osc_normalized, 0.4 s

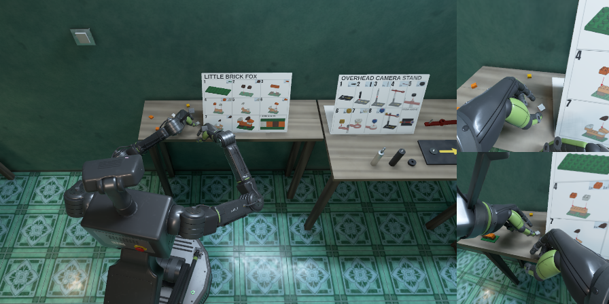R 528 -112 818, -10 65 -76, 99 15 0, 11, tips 15 28 124, 15 65 125, 6 43 74, -10 40 66, -21 39 59. L 617 -64 821, 36 -46 -81, -79 -61 -1, 16, tips 15 -25 125, 15 -69 125, 6 -43 74, -10 -40 66, -21 -39 60. Base. Camera -354 -431 2108, 54 10 -84, 19 -98 0

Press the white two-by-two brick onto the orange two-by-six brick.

[0.000, 0.000, 0.000, 0.000, 0.000, 0.000, 0.76, 0.000, 0.000, 0.000, 0.000, 0.000, 0.000, 0.000, 0.000, 0.000, 0.000, 0.000, 0.000, 0.000, 0.000, 0.000, 0.013, -0.021, -0.023, -0.021, -0.006, 0.094, 0.66, 0.000, 0.000, 0.000, 0.000, 0.000, 0.000, 0.000, 0.000, 0.000, 0.000, 0.000, 0.000, 0.000, 0.000, 0.000, 0.000, 0.000, 0.000]
